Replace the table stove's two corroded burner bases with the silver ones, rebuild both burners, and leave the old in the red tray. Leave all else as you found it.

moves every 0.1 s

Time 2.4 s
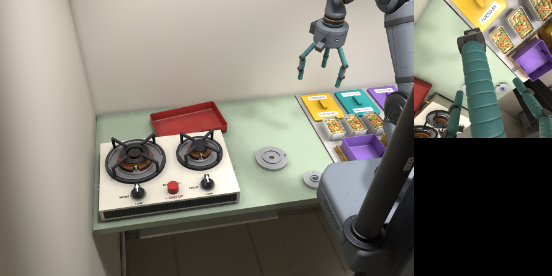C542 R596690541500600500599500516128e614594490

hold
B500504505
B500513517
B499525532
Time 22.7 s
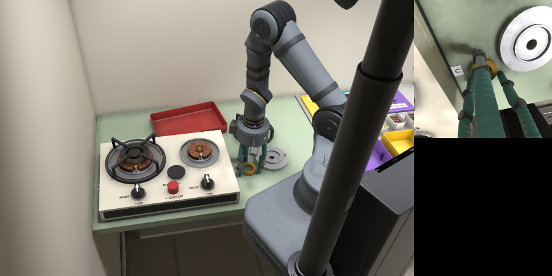C542 R534742484500600500575500566064e539610480

hold
hold
hold
R500490500
R500480501e514481488
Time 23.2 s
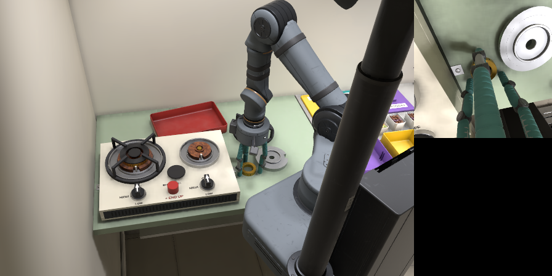C542 R534741484500600500576500566065e540608479

R499469500e523476478
R496461500500500500521
R487462501
R477469502
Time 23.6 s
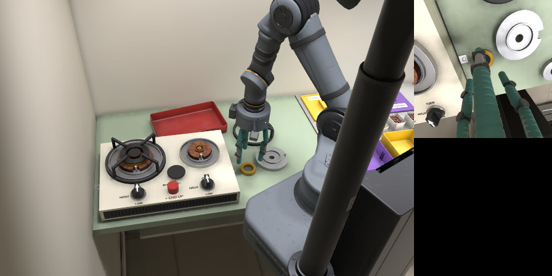C542 R532725484499600500576500565071e548597469

R466476504
R458481505
R454488505
R452494505
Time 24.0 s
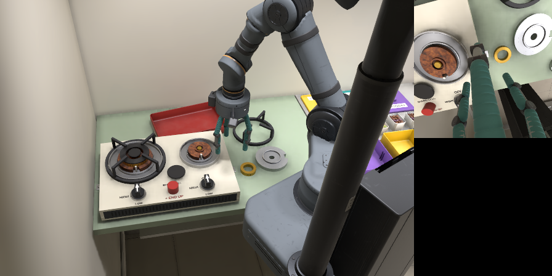C542 R515717486500600500576500565086e542594466

R452498505
R456500505
R466502504
R476503503
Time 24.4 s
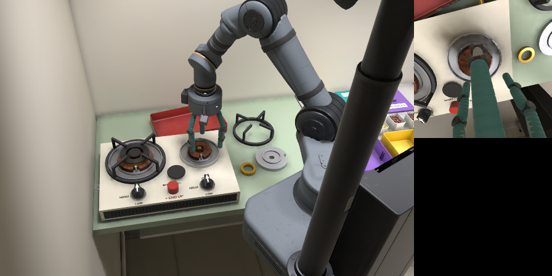C542 R496716487501600499576500565086e529598467

R488502502
hold
hold
hold
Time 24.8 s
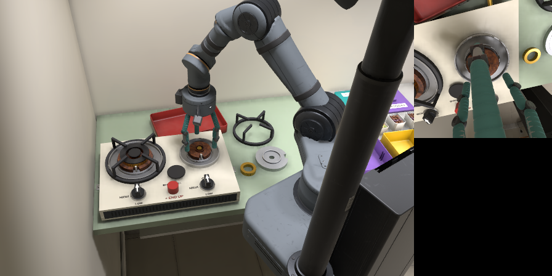C542 R493717488500600500576500566086e527599467

R500509500
R500518500
R500519500
R500516500
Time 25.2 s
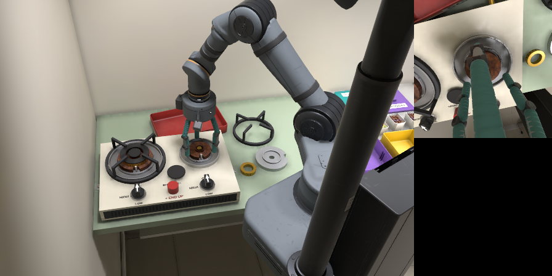C542 R493723488500600500576500566086e524603469

R500509499
hold
R500500500
R500500500500500500460
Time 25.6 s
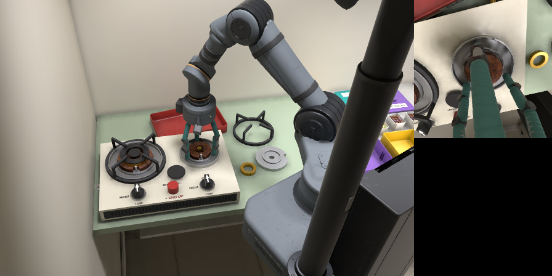C542 R493725488500600500576500565086e523604469

R500500500500500500460
R500500501500500500460
R500500500500500500460
R500500500500500500490
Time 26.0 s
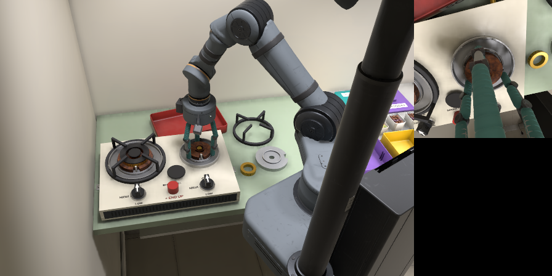C542 R493725488500600500576500565075e523604469

R500500500500500500490
R500500500500500500490
hold
hold
hold
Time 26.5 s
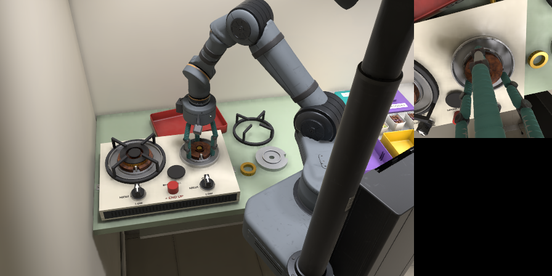C542 R493725488500600500576500565074e523604469

R500490500
R500479501
R498475505
R494478511501499500500
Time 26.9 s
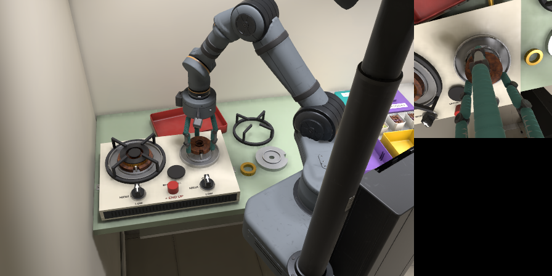C542 R492718489500600500576500565074e526600468

R487489523500498500500
R480500534500497500500
R477508541500495500500
R476511543501495500500
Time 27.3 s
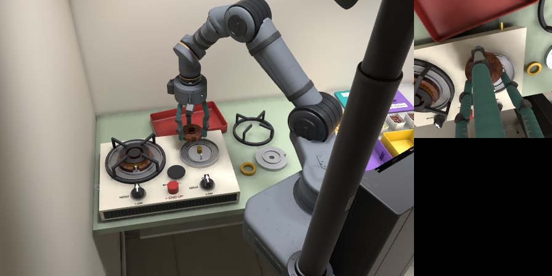C542 R485717502500600499572500569074e521606474

R476512544501495500500
R475513544502495501500
R476516543502495501500
R478519539501495501500
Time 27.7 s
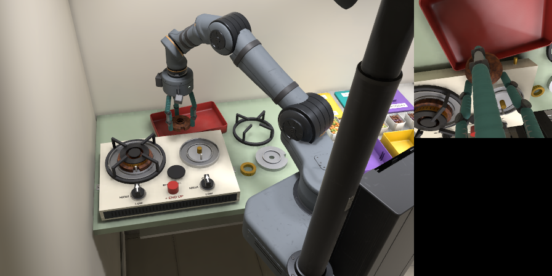C542 R474723521501600499567500574074e511622485

R484520529
R490518518502499501500
R495509509
hold
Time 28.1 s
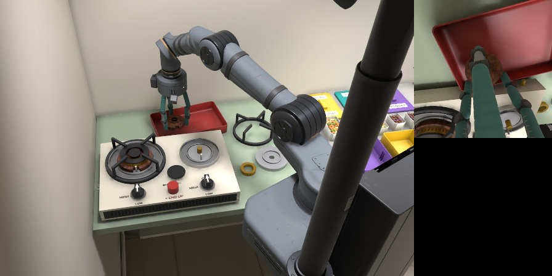C542 R469730529500600500565500576074e507635489

hold
hold
R499507500500499500500
R498514501
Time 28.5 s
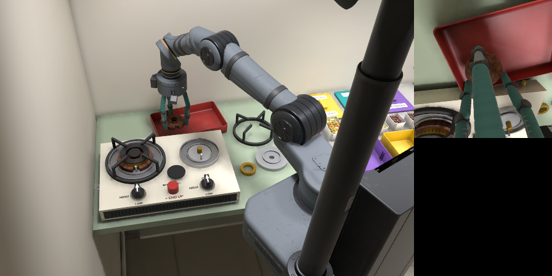C542 R469731530500600500564500577074e506635489

R498519501
R499520501
R500518500
R501512500
